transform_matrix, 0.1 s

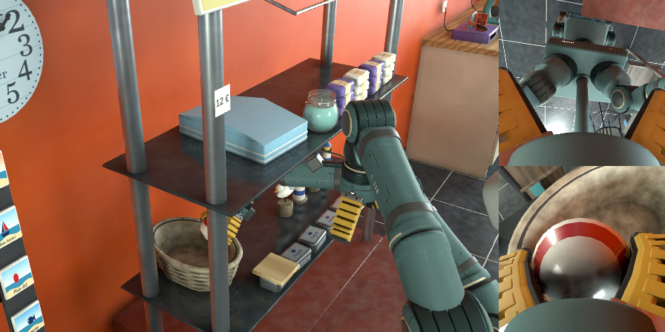R 739 -67 128, 34 64 -69, 88 -48 -1, 72. L 318 50 384, 0 0 -100, 0 -100 0, 87. Camera 30 803 928, 50 -72 -48, -82 -57 0
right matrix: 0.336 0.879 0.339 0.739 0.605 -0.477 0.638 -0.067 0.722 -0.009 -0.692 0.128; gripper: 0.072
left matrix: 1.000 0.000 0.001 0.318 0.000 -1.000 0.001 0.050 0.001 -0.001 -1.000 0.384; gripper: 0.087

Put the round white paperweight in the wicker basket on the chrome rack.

right matrix: 0.281 0.910 0.305 0.766 0.610 -0.414 0.675 -0.056 0.741 -0.004 -0.672 0.129; gripper: 0.051
left matrix: 1.000 0.000 0.000 0.317 0.000 -1.000 0.000 0.051 0.000 0.000 -1.000 0.384
